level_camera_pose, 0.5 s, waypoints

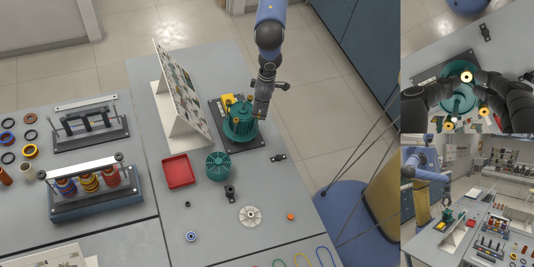R 226 1141 874, 0 100 -2, -23 -1 -97, 21, tips 0 -22 177, 15 21 178, -15 21 178. Base. Camera 1357, 0 83 56, 100 0 0
R556785469500600498477499403021t500500500i500500500m500500500 B500500500

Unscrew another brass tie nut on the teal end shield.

R557789469499600499406499465020
